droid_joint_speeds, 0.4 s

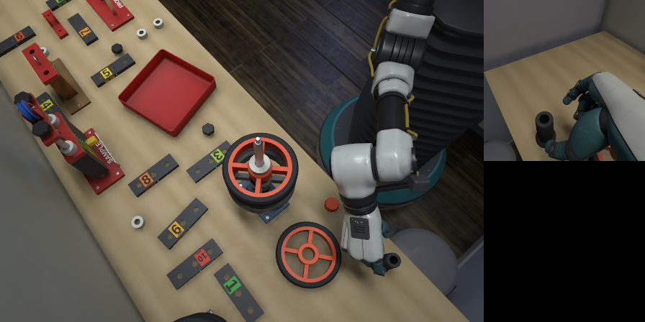R joints 32 2 81 28 -73 10, 615 -139 912, -1 51 -86, 100 2 0, 38, tips 15 10 125, 16 84 125, 7 44 74, -10 40 66, -21 39 60. Torso joints 389. Base. Camera 748 -343 1626, -33 -17 -93, -28 96 -8

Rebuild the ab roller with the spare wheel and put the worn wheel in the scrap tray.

[0.04, 0.24, 0.40, 0.09, -0.33, 0.33, 0.60, 0.000, 0.000, 0.000, 0.000, 0.000, 0.000, 0.000, 0.000, 0.000, 0.000, 0.000, 0.000, 0.000, 0.000, 0.000, 0.000, 0.000, 0.000, 0.000]
